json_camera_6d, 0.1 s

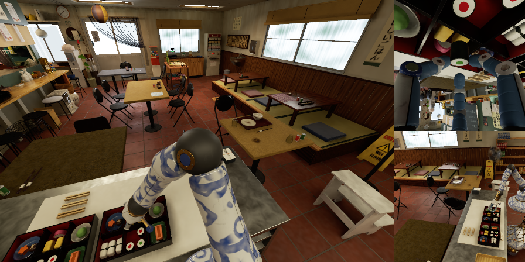R -289 375 668, -42 56 71, -86 0 -51, 29, tips 0 -23 147, 21 12 147, -17 10 145. Base. Camera 1597, 0 -84 -55
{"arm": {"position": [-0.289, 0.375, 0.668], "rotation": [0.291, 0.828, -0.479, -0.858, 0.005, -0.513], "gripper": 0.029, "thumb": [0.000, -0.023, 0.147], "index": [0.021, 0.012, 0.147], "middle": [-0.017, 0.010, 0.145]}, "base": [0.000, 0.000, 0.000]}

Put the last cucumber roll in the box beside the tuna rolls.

{"arm": {"position": [-0.297, 0.393, 0.644], "rotation": [0.393, 0.832, -0.392, -0.772, 0.067, -0.632], "gripper": 0.014, "thumb": [0.000, -0.020, 0.146], "index": [0.017, 0.009, 0.146], "middle": [-0.016, 0.010, 0.145]}, "base": [0.000, 0.000, 0.000]}
